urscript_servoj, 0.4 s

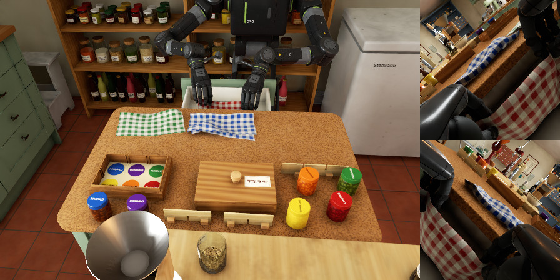R joints 59 46 -46 101 43 -54 26, 629 -206 842, 31 10 -95, 89 31 33, 0, tips 15 45 122, 24 56 125, 5 55 125, -13 50 122, -28 52 109. L joints 75 15 -73 87 22 -62 56, 635 -48 823, 30 -11 -95, -90 31 -32, 0, tips 15 -45 122, 19 -58 126, 3 -57 125, -13 -51 122, -27 -53 109. Torso joints 191. Base. Camera 1715 -55 1590, -75 -10 -66, -11 99 -3
servoj([1.0214, 0.8054, -0.8108, 1.7568, 0.7463, -0.9351, 0.4523]) # right
rq_move(255) # right
set_thumb([0.015, 0.045, 0.122]) # right
set_index([0.024, 0.056, 0.125]) # right
set_middle([0.005, 0.055, 0.125]) # right
set_ring([-0.013, 0.050, 0.122]) # right
set_little([-0.028, 0.052, 0.109]) # right
servoj([1.3035, 0.2574, -1.2687, 1.5170, 0.3877, -1.0874, 0.9756]) # left
rq_move(255) # left
set_thumb([0.015, -0.045, 0.122]) # left
set_index([0.019, -0.058, 0.126]) # left
set_middle([0.003, -0.057, 0.125]) # left
set_ring([-0.013, -0.051, 0.122]) # left
set_little([-0.027, -0.053, 0.109]) # left
set_torso([0.191])
set_base([0.000, 0.000, 0.0000])

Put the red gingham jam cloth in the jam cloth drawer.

servoj([0.9672, 0.8454, -0.7993, 1.8351, 0.7146, -0.9355, 0.4976]) # right
set_thumb([0.019, 0.069, 0.110]) # right
set_index([0.020, 0.040, 0.118]) # right
set_middle([0.005, 0.048, 0.121]) # right
servoj([1.2722, 0.2760, -1.2740, 1.5874, 0.3517, -1.1237, 1.0070]) # left
set_thumb([0.019, -0.067, 0.110]) # left
set_index([0.020, -0.040, 0.118]) # left
set_middle([0.004, -0.049, 0.122]) # left
set_base([0.000, 0.000, -0.0001])
